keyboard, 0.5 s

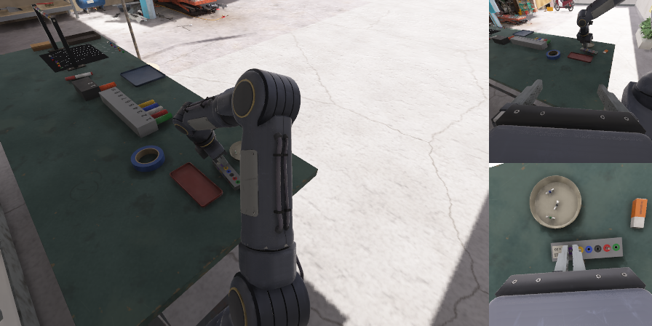R -75 590 606, 33 92 22, 56 0 -83, 8. L -408 392 115, 34 40 85, 91 10 -41, 110. Camera 629, 0 70 71, 100 0 0

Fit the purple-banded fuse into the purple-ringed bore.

R> d4 r57 s14 z32
